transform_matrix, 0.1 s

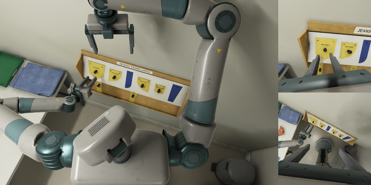R 441 39 1500, 0 0 -100, 0 -100 0, 128. L 559 242 1027, 83 -29 -47, -21 -96 20, 43. Camera -15 -57 2142, 39 0 -92, -1 -100 0
right matrix: 1.000 0.000 -0.002 0.441 0.000 -1.000 -0.001 0.039 -0.002 0.001 -1.000 1.500; gripper: 0.128
left matrix: 0.509 -0.215 0.834 0.559 0.068 -0.955 -0.288 0.242 0.858 0.203 -0.472 1.027; gripper: 0.043

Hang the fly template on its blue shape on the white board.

left matrix: 0.550 0.024 0.835 0.542 0.476 -0.831 -0.289 0.252 0.686 0.556 -0.469 0.999
